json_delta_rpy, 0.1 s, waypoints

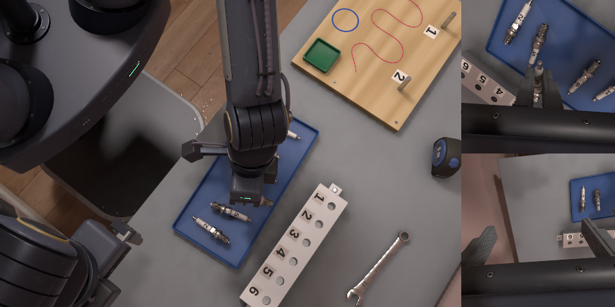R 440 -237 286, 0 0 -100, 0 100 0, 110. L 499 -15 91, 10 -22 -97, -51 83 -24, 9. Camera 571 -143 849, -17 22 -96, 80 60 0

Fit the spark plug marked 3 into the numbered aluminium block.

{"right": {"position": {"x": -0.1, "y": -0.8, "z": -0.1}, "rotation": {"roll": -0.1, "pitch": 0.0, "yaw": 0.0}}, "left": {"position": {"x": 17.9, "y": -2.2, "z": 11.0}, "rotation": {"roll": -6.0, "pitch": 6.2, "yaw": 4.2}, "grip": 0.00}}
